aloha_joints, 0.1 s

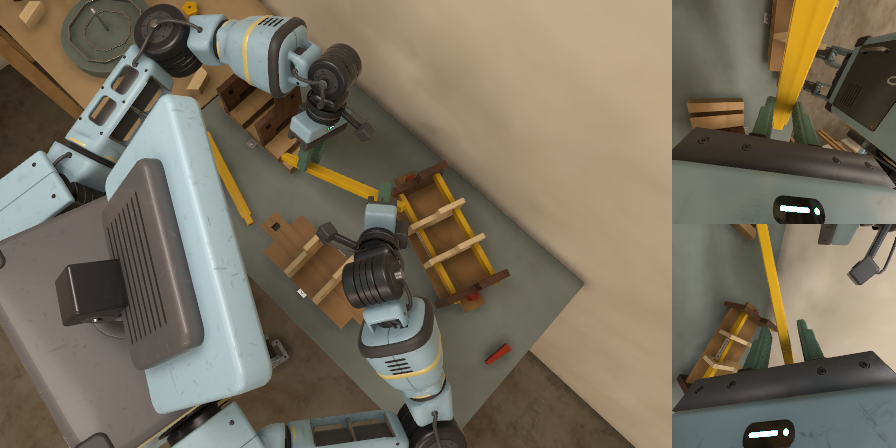R joints 94 36 -49 124 63 -81 117, 502 -68 325, 59 52 -62, 36 51 78, 36. L joints 119 26 -85 85 -56 102 -17, 447 93 264, -43 -17 -89, -89 -9 45, 25. Torso joints 451. Base. Camera 289 -210 1137, 14 19 -97, 81 -59 0
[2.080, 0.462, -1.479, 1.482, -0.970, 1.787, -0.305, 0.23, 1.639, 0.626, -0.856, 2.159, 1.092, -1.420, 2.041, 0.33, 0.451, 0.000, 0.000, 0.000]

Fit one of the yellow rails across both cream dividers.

[2.079, 0.463, -1.478, 1.482, -0.969, 1.786, -0.306, 0.00, 1.639, 0.626, -0.856, 2.159, 1.092, -1.420, 2.041, 0.00, 0.451, 0.000, 0.000, 0.000]
